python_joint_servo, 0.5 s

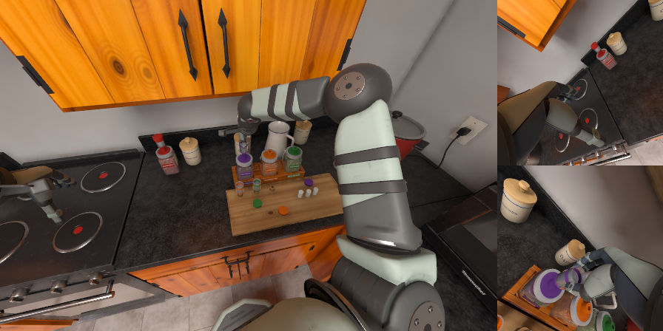R joints 134 21 31 88 44 -4 -7, 619 -247 225, 0 0 -100, 94 -34 0, 25, tips 13 20 104, 19 58 105, 4 58 105, -9 36 48. L joints 170 35 31 119 48 -16 -18, 472 231 350, 0 0 -100, -100 0 0, 81, tips 13 10 103, 18 -89 104, 3 -89 105, -11 -90 102. Torso joints 825. Base. Camera 127 -34 668, 62 -30 -73, -43 -90 0
right.servo_j([2.334, 0.358, 0.532, 1.543, 0.773, -0.078, -0.117])
right.gripper.move(0.025)
right.move_thumb(0.013, 0.020, 0.104)
right.move_index(0.019, 0.058, 0.105)
right.move_middle(0.004, 0.058, 0.105)
right.move_ring(-0.009, 0.036, 0.048)
left.servo_j([2.966, 0.612, 0.533, 2.073, 0.832, -0.283, -0.322])
left.gripper.move(0.081)
left.move_thumb(0.013, 0.010, 0.103)
left.move_index(0.018, -0.089, 0.104)
left.move_middle(0.003, -0.089, 0.105)
left.move_ring(-0.011, -0.090, 0.102)
torso.move(0.825)
base.move(0.000, 0.000, 0.000)

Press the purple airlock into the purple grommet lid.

right.servo_j([2.330, 0.359, 0.531, 1.546, 0.770, -0.071, -0.115])
right.gripper.move(0.010)
right.move_thumb(0.018, 0.058, 0.085)
right.move_index(0.017, 0.035, 0.096)
right.move_middle(0.004, 0.038, 0.096)
right.move_ring(-0.009, 0.036, 0.047)
